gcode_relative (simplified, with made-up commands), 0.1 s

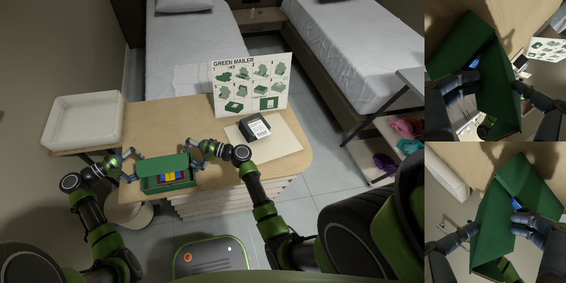R 492 27 125, 14 80 -58, -62 -38 -68, 47, tips 0 -33 129, 12 31 131, -12 32 131. L 489 213 125, 16 -80 -58, 63 -37 69, 48, tips 0 33 130, 12 -31 130, -12 -32 131. Base. Head -10 58. Camera 101 -11 864, 52 -9 -85, -17 -98 0

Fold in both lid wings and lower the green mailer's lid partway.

T1 G91 G1 X0.1 Y0.3 Z-0.1 A0.2 B-0.4 C0.0 S46.0
T2 G91 G1 X0.0 Y0.0 Z0.0 A0.0 B0.0 C0.0 S45.7
